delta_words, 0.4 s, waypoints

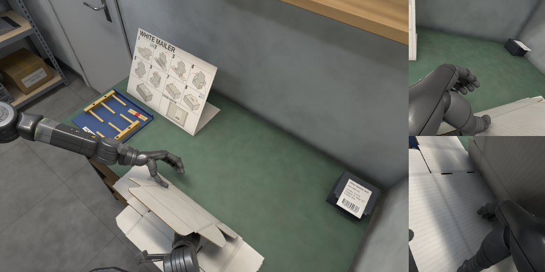R -68 842 203, -5 100 -3, 6 3 100, 96, tips 15 -12 123, 21 106 124, 4 106 125, -13 107 122, -28 104 102. L -102 762 390, 60 55 -58, -69 -1 -72, 55, tips 15 -12 124, 21 -82 125, 4 -82 125, -12 -83 122, -28 -85 109. Base. Camera 862, 0 81 59, 100 0 0

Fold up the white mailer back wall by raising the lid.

R right 1 down 8 near 3 tipnear 2 cw 1t500500500i500500500m499497502 L up 10 away 90 tipnear 4 ccw 10 tipright 5 open 41t499532496i500477499m500476500r500476500l501484495 B500500500
